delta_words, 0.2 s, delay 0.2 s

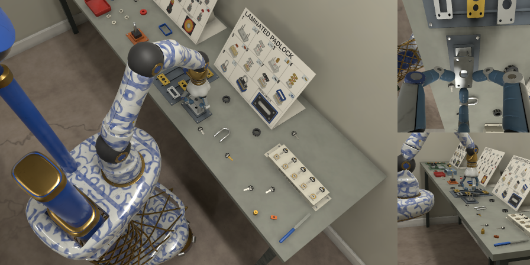R -6 1214 819, -1 100 -1, 100 1 7, 33, tips 0 -26 133, 22 13 133, -19 11 131. Base. Camera 1285, 0 87 49, 100 0 0

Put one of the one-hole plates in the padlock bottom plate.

R down 17 near 1 tipaway 1 ccw 2 close 15t500503498i497496498m500500500 B500500500
